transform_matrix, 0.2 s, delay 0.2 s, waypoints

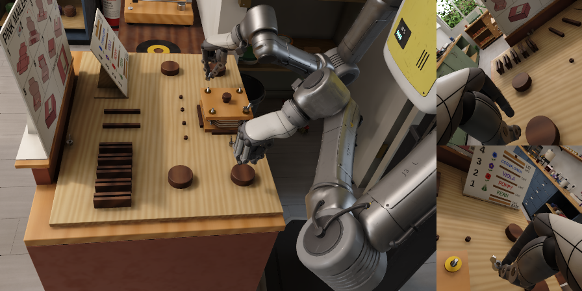R 508 -297 86, 7 -4 -100, 85 -52 8, 0, tips 17 42 134, 18 57 136, 7 47 70, -11 45 62. L 426 74 102, 8 2 -100, -97 -22 -8, 6, tips 16 -35 134, 17 -67 136, 7 -47 80, -11 -44 71. Base. Camera 581 695 735, -10 -72 -69, -99 2 11
right matrix: 0.519 0.852 0.066 0.508 0.855 -0.517 -0.043 -0.297 -0.002 0.079 -0.997 0.086; gripper: 0.000; thumb: 0.017 0.042 0.134; index: 0.018 0.057 0.136; middle: 0.007 0.047 0.070; ring: -0.011 0.045 0.062
left matrix: 0.219 -0.973 0.075 0.426 -0.976 -0.218 0.024 0.074 -0.007 -0.079 -0.997 0.102; gripper: 0.006; thumb: 0.016 -0.035 0.134; index: 0.017 -0.067 0.136; middle: 0.007 -0.047 0.080; ring: -0.011 -0.044 0.071
base: 0.000 0.000 0.000

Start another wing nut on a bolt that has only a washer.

right matrix: 0.044 0.996 0.076 0.492 0.999 -0.044 0.000 -0.283 0.004 0.076 -0.997 0.098; thumb: 0.019 0.058 0.128; index: 0.021 0.041 0.129; middle: 0.007 0.048 0.068; ring: -0.011 0.047 0.060
left matrix: 0.216 -0.973 0.075 0.425 -0.976 -0.215 0.025 0.074 -0.009 -0.079 -0.997 0.103; thumb: 0.016 -0.034 0.134; index: 0.017 -0.068 0.135; middle: 0.007 -0.048 0.079
